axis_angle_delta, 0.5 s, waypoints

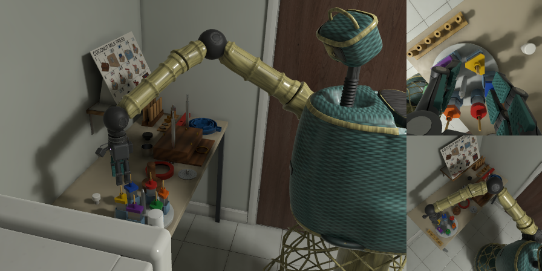R 822 60 207, 0 -1 -100, 51 -86 1, 51. Camera 427 1236 1005, 7 -89 -46, -100 -9 2

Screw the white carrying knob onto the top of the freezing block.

position: 8.5 -5.1 -4.0; rotation: 0.00 -0.01 1.00 45.6
